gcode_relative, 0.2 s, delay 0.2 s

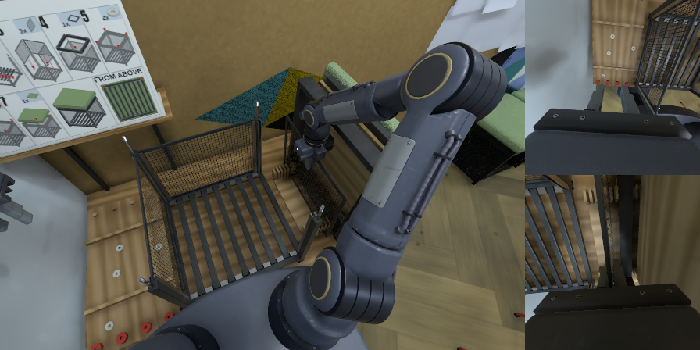R 435 -363 243, 0 -4 -100, 0 -100 4, 4. L 394 333 462, 0 0 -100, 0 -100 0, 30. Base. Camera 40 -28 881, 53 -22 -82, -38 -92 0

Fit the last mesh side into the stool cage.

T1 G91 G1 X0.2 Y8.8 Z11.5 A-1.8 B-0.2 C0.0 S0.0
